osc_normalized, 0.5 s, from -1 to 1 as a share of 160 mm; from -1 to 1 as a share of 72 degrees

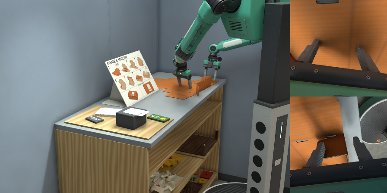R 581 -224 55, -8 22 -97, -93 -37 0, 62. L 633 -40 17, 3 -26 -96, 99 13 0, 83. Base. Camera -1298 1627 730, 79 -54 -30, -57 -82 0

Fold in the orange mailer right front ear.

[-0.143, 0.235, 0.002, 0.000, 0.000, 0.000, 0.45, 0.000, 0.000, 0.011, 0.000, 0.000, 0.000, -0.53, 0.000, 0.000, 0.000]
